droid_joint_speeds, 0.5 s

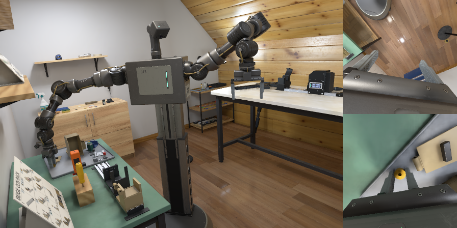R joints 72 74 -124 72 -39 9 -13, 337 -681 872, 0 0 -100, -96 -28 0, 29. L joints -4 123 9 120 -75 30 128, 353 513 1282, 0 0 -100, 0 100 0, 110. Torso joints 899. Base. Camera 1465 471 1527, -92 -27 -27, -25 96 -9

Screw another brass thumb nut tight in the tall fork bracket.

[0.33, 0.19, 0.15, 0.42, -0.46, -0.24, 0.15, 0.81, 0.00, 0.00, 0.00, 0.00, 0.00, 0.00, 0.00, 0.00, 0.000, 0.000, 0.000, 0.000]
